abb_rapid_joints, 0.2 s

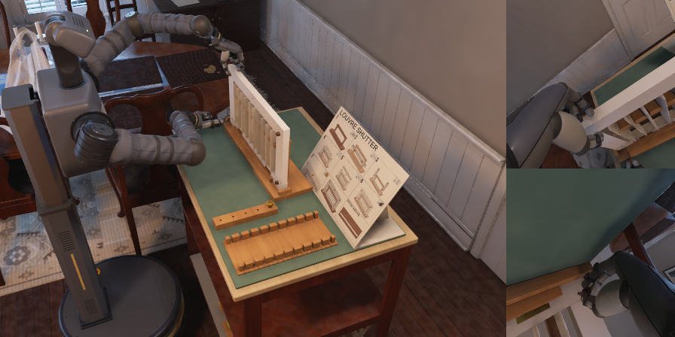R joints 62 -7 -97 76 1 -57 -37, 578 198 70, 99 -4 -10, -4 77 -64, 4, tips 16 37 123, 24 56 125, 5 56 125, -10 43 56, -22 41 51. L joints 106 39 -91 93 71 -75 57, 632 162 317, 5 -1 -100, -100 0 -5, 17, tips 15 -23 124, 15 -67 124, 6 -43 74, -10 -40 66, -21 -39 59. Torso joints 733. Base. Camera 47 -1435 1191, 30 72 -63, 92 -39 -1
T_ROB_R: MoveAbsJ [62.2,-6.7,-97.5,75.8,0.8,-56.6,-36.7], vmax, fine, tool0;
T_ROB_R: g_MoveTo 4.4;
T_ROB_R: Set_thumb [15.5,36.6,123.3];
T_ROB_R: Set_index [23.6,56.3,124.7];
T_ROB_R: Set_middle [5.4,55.8,124.6];
T_ROB_R: Set_ring [-9.8,43.0,56.0];
T_ROB_R: Set_little [-21.6,41.3,50.7];
T_ROB_L: MoveAbsJ [105.8,38.8,-90.9,92.6,70.6,-75.2,56.7], vmax, fine, tool0;
T_ROB_L: g_MoveTo 17.2;
T_ROB_L: Set_thumb [15.1,-23.2,124.4];
T_ROB_L: Set_index [15.4,-67.3,124.2];
T_ROB_L: Set_middle [6.1,-43.4,74.4];
T_ROB_L: Set_ring [-10.0,-40.3,65.9];
T_ROB_L: Set_little [-21.5,-39.1,59.4];
Set_torso [732.5];
Set_base [0.0,0.0,0.0];

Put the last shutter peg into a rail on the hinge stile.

T_ROB_R: MoveAbsJ [60.2,-8.4,-95.8,70.1,-2.4,-51.9,-39.1], vmax, fine, tool0;
T_ROB_R: g_MoveTo 0.0;
T_ROB_R: Set_thumb [15.5,45.6,120.4];
T_ROB_R: Set_index [22.1,52.0,123.3];
T_ROB_R: Set_middle [5.3,50.5,122.1];
T_ROB_R: Set_ring [-9.9,43.2,55.9];
T_ROB_R: Set_little [-21.2,41.3,50.7];
T_ROB_L: MoveAbsJ [104.5,38.2,-91.8,91.2,71.4,-75.2,55.7], vmax, fine, tool0;
T_ROB_L: g_MoveTo 19.5;
T_ROB_L: Set_thumb [15.3,-23.6,124.8];
T_ROB_L: Set_index [15.4,-72.3,126.2];
T_ROB_L: Set_middle [6.1,-43.6,73.9];
T_ROB_L: Set_ring [-10.0,-40.3,66.0];
T_ROB_L: Set_little [-21.2,-39.1,59.5];
Set_base [-0.1,0.0,0.0];
